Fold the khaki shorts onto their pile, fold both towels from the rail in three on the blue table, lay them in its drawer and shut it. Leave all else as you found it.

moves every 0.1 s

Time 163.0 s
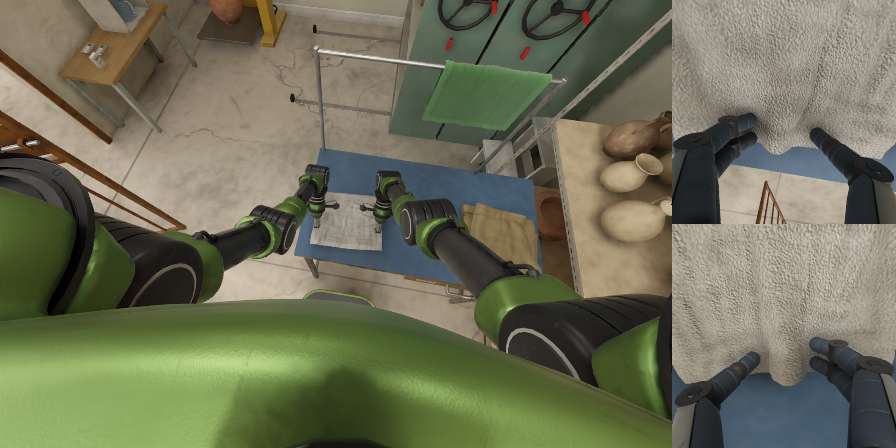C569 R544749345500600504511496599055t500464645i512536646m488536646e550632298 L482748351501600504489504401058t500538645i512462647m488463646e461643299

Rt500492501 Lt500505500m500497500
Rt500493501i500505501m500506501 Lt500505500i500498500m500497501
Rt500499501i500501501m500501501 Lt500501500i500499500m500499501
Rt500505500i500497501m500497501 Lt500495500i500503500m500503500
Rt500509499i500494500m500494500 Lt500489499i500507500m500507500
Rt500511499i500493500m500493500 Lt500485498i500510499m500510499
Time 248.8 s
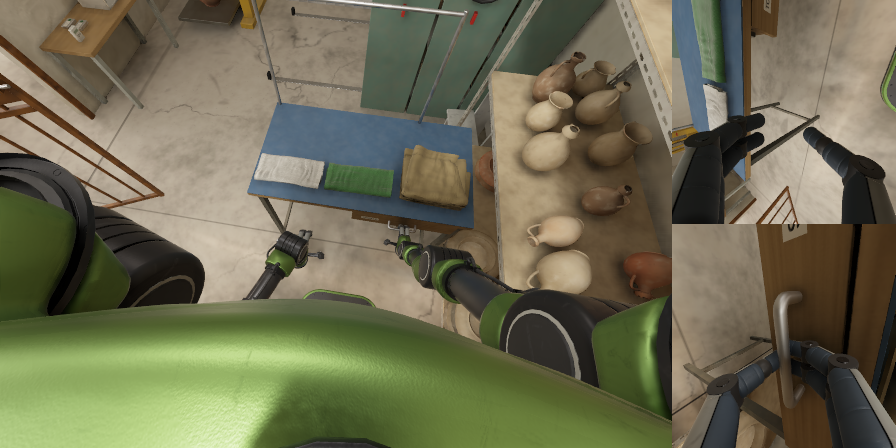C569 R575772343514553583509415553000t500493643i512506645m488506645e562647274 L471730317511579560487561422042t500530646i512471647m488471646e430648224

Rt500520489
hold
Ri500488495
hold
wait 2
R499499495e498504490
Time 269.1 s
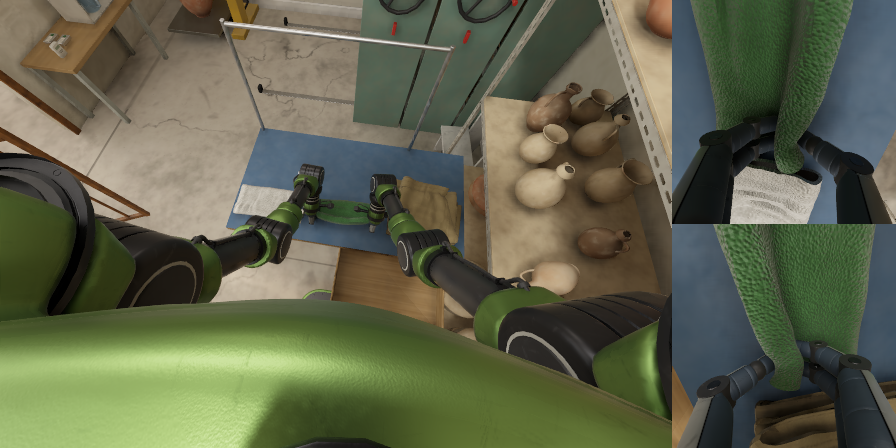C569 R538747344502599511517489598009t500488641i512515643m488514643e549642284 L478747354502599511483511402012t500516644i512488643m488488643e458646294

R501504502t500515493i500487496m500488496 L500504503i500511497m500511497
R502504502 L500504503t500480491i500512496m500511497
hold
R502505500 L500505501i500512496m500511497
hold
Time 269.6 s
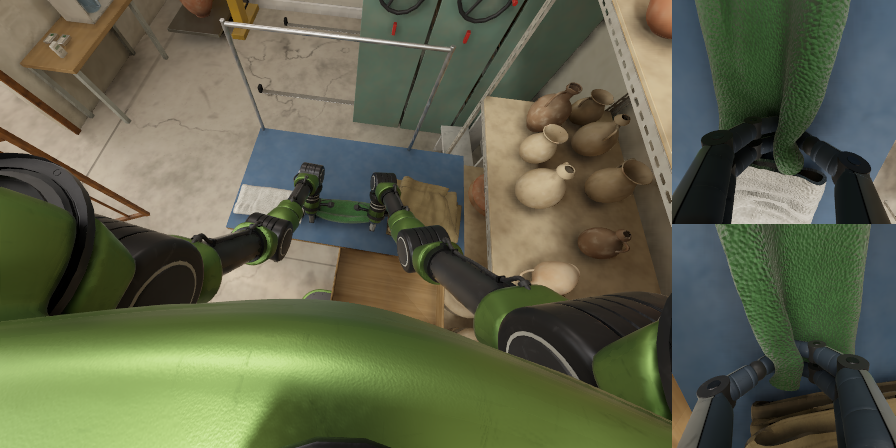C569 R538747345501599510517489598007t500489641i512513643m488513643e549641286 L478747355502599510483511402007t500514643i512489643m488490643e458646295

hold
hold
hold
hold
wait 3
R501502498501500499500 L500502500500500500500
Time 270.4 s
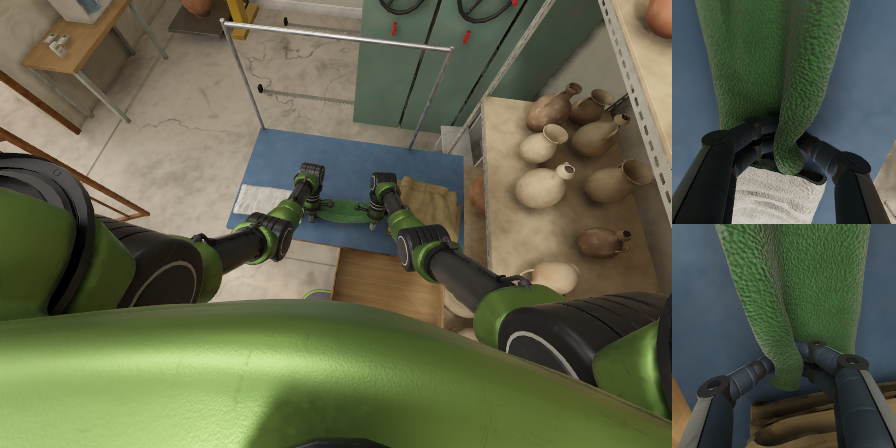C569 R538747346501599510517489598007t500489641i512513643m488513643e549641286 L478747355502599511483511402007t500514643i512489643m488490643e458645296

R501498498 L500498500501500500500
R501492497503500499500 L500492499503500500500
R501486496504500499500m500488496 L500485498504500500500i500512496m500511496
R500479494506500499500t500515494 L500478496506500499500t500481491
R500473493508500499500m500487496 L499473494508500499500t500481491
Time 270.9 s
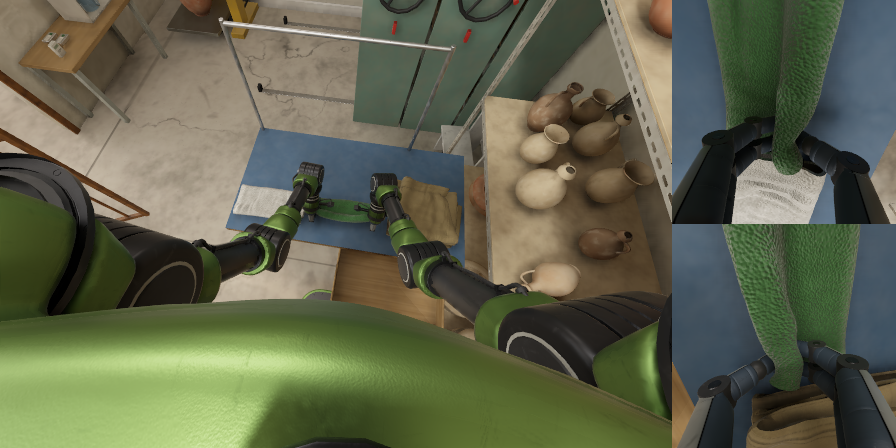C569 R538742343503599515517485597007t500489641i512514644m488513644e550646276 L478742354503599515483515403006t500512643i512489644m488489644e456648288

R499470491509500499500t500516493i500487495 L499470492509500498500i500513495m500512495
R499469491510500498500i500486495m500486495 L499470492510500498500
R499470490510500498500 L499471491511500498500t500481491m500513495
R499472490511500498500t500516492 L498472491511500499500i500514495
R499473489511500498500m500485494 L498473489511500499500
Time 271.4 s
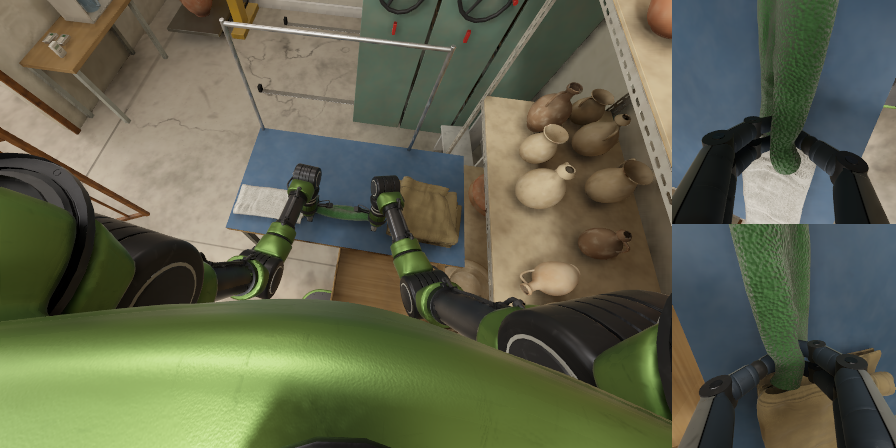C569 R538731341505596528517471594007t500490641i512514645m488514645e551652261 L477731352505596528484529406006t500512643i512488645m488488644e452653274

R498474488511500498500i500485494 L498473488511500499500
R498475486511500498500 L498475485511500498500i500515494
R497476484511500499500 L497476484511500498500m500514494
R497478481511500499500 L497478481510500498500
R497479479510500499500t500516493 L497480480510500498500
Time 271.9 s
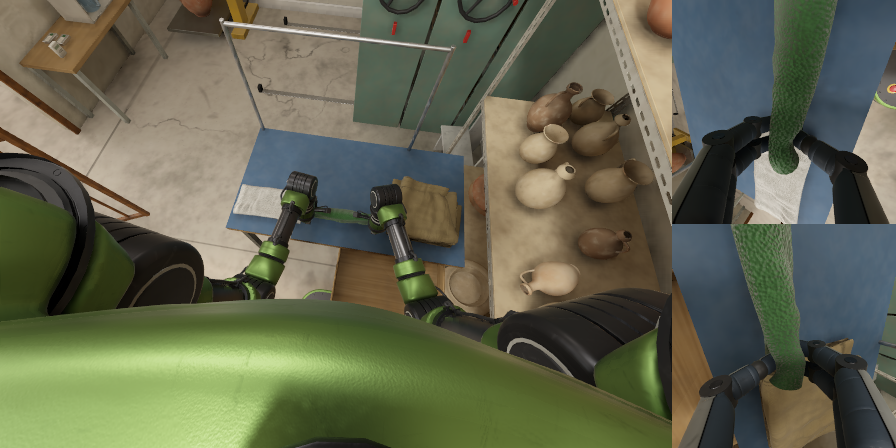C569 R537721336507591542516458589007t500490641i512514645m488514645e553654246 L476721347507591542484542411006t500511643i512487645m488488645e448655259

R497482479509500498500 L497483479509500499500
R498485480508500498500 L497485480508500499500t500482491m500515494
R498489484506500499500i500484493 L497489484507500499500i500516493
R498492488505500499500m500483493 L498492488t500482491
L499495492
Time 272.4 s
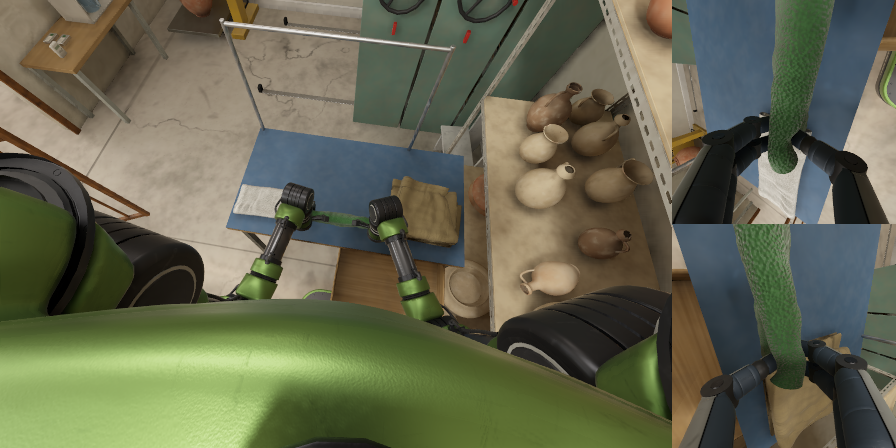C569 R536716330509586550515449585006t500491641i512514646m488514645e556655235 L475716341509586550485551415006t500511642i512487645m488488645e443654248

hold
R500499498 L500499498501500500500
hold
hold
hold
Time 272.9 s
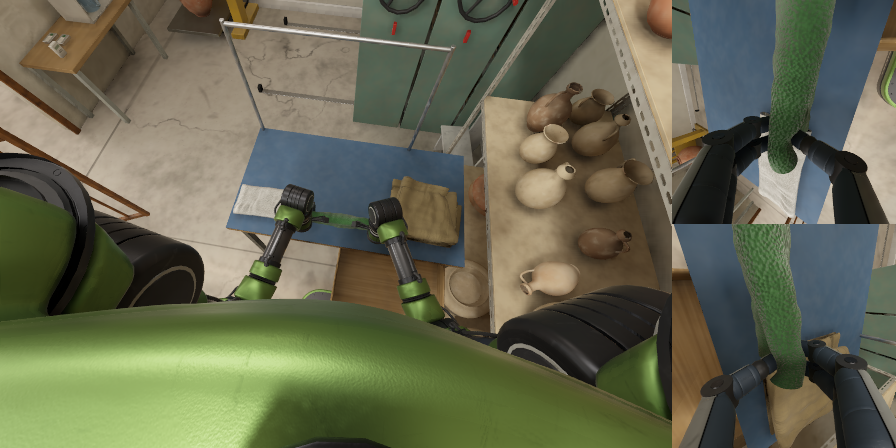C569 R536716329509586551515449584006t500491641i512514646m488515645e556655233 L475716340509586551485551416006t500511642i512487645m488488645e443654246

hold
L499499499
hold
hold
hold
hold
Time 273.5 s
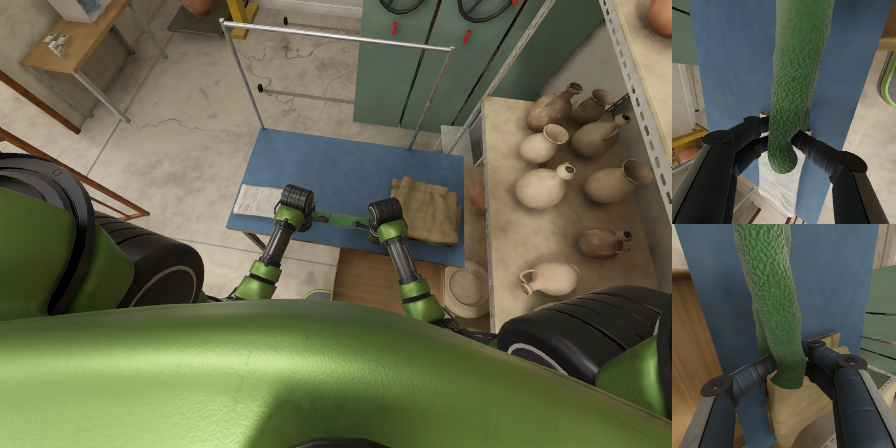C569 R536716329509586551515449584006t500491641i512514646m488515645e556655233 L475716340509586551485551416006t500511642i512487645m488488645e443654246

B496496500
B486486500
B474475500
B465467500
B464466500
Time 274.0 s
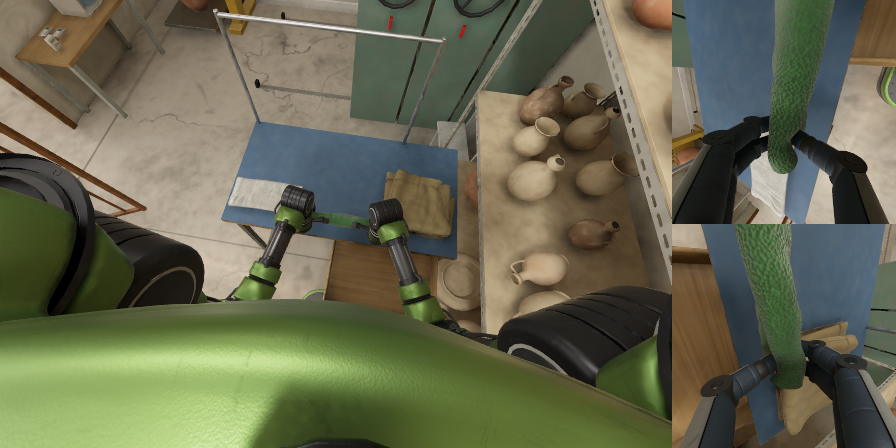C569 R537716328509586550515449585006t500491641i512514646m488515645e556655233 L476716338509586550485551415006t500511642i512487645m488488645e442654246

B470471500
B481482500
hold
hold
hold
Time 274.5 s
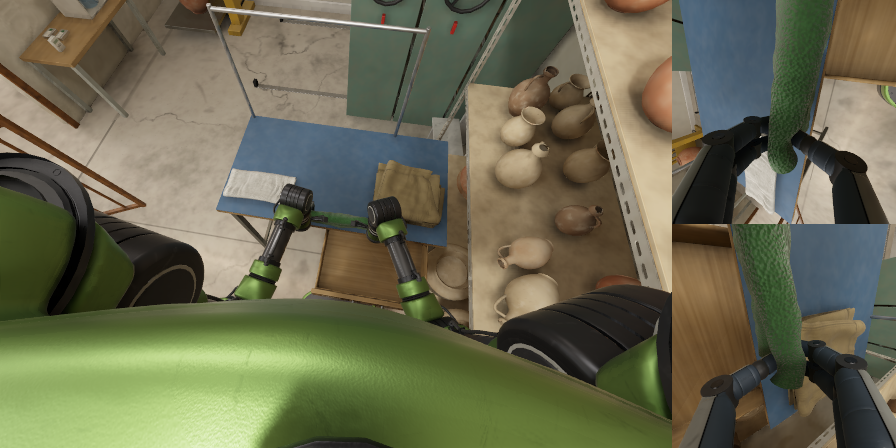C569 R535716330509586551515449584006t500491641i512514646m488515645e556655234 L474716341509586551485551415006t500511642i512487645m488488645e443654247

hold
hold
hold
hold
hold
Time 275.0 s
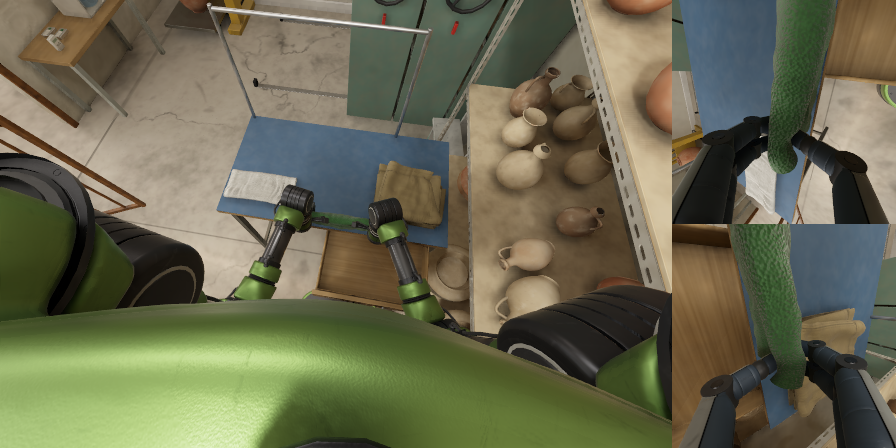C569 R535716330509586551515448584006t500491641i512514646m488515645e556655234 L475716340509586551485552416006t500511642i512487645m488488645e442654247

hold
hold
hold
hold
hold
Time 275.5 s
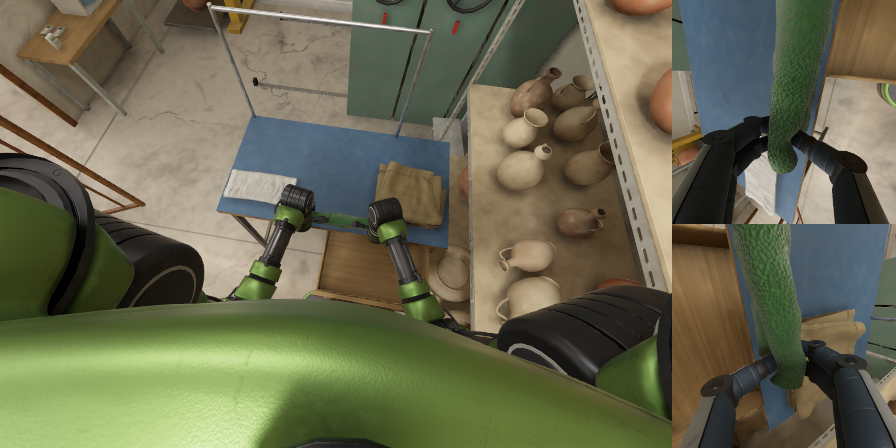C569 R536716329509586550515449585006t500491641i512514646m488515645e557655233 L475716340509586551485551415006t500511642i512487645m488488645e443654245

R503499496 L503499496
R505500494 L506500494
R510501491 L510501490
R514501486501500500500 L514501486501500500500
R519503481 L519503482
